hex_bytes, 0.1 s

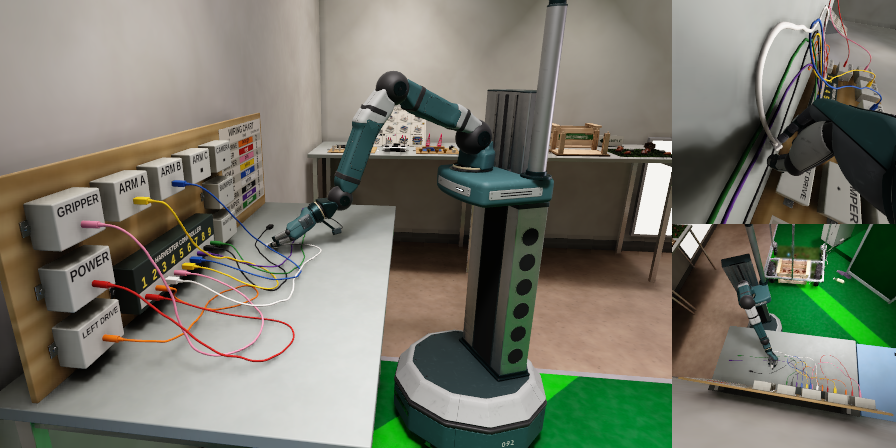R -187 473 1289, -80 53 29, -34 0 -94, 13, tips 15 27 125, 15 67 125, 6 44 74. Base. Camera 491, 0 31 95, 100 1 0

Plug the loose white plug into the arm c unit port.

7FD7E081980E7FF808DC3800800800800800800800800800800800800
